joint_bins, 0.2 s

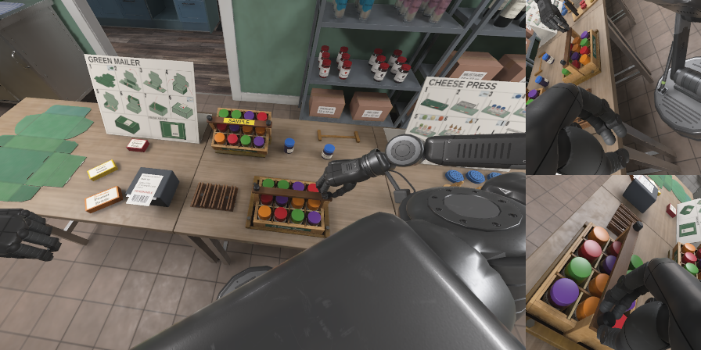R joints 58 109 -96 132 112 -27 -59, 212 -337 943, 2 3 -100, 56 83 3, 12, tips 15 32 125, 24 59 126, 6 60 126, -10 40 65, -21 39 59. L joints 115 75 -122 105 -48 77 91, 333 319 1048, 0 0 -100, 33 94 0, 10, tips 15 -34 125, 24 -60 125, 6 -59 125, -10 -40 66, -21 -39 59. Torso joints 378. Base. Head -27 56. Camera 53 -32 1459, 50 -25 -83, -45 -89 0

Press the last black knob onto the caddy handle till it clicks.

129 129 130 129 129 126 128 0 128 129 127 128 128 128 128 127 127 128 128 127 128 128 128 128 128 128 128 128 128 128 27 128 128 128 128 128 128 128 128 128 128 128 128 128 128 128 128 128 128 128 128 128
